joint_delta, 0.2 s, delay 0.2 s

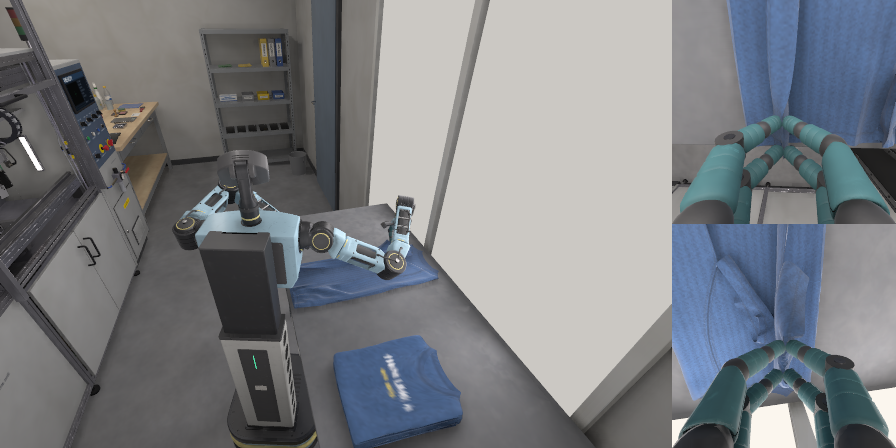R joints -17 62 41 98 68 -105 -28, 364 -561 941, 14 4 -99, 94 30 15, 0, tips 18 -5 132, 19 10 132, -19 6 133, -19 -9 132. L joints 100 -7 -110 114 -91 69 -43, 238 -82 866, 4 1 -100, -95 -29 -4, 0, tips 19 5 132, 19 -10 132, -19 -8 132, -19 7 131. Torso joints 680. Base. Camera -801 -311 1810, 83 2 -56, 3 -100 1

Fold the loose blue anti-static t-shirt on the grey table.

R414379616543469531416500t500531478i500458467m500458464r500542466 L502469488497480505534500t500470479i500543465m500543465r500460467 B500500500
